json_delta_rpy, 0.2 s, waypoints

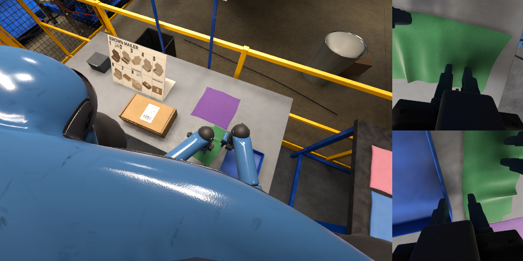R 394 -22 65, 0 9 -100, 1 100 9, 36. L 335 85 35, 0 -3 -100, -98 18 0, 20. Base. Camera 84 24 896, 36 17 -92, 42 -91 0

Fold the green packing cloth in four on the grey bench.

{"right": {"position": {"x": -0.6, "y": 0.0, "z": 0.1}, "rotation": {"roll": 0.0, "pitch": 0.1, "yaw": -0.7}}, "left": {"position": {"x": -19.9, "y": -4.2, "z": -14.0}, "rotation": {"roll": 1.1, "pitch": 0.0, "yaw": -1.0}}, "base": {"forward": 0.1, "left": -0.1, "turn_left": 0.0}}
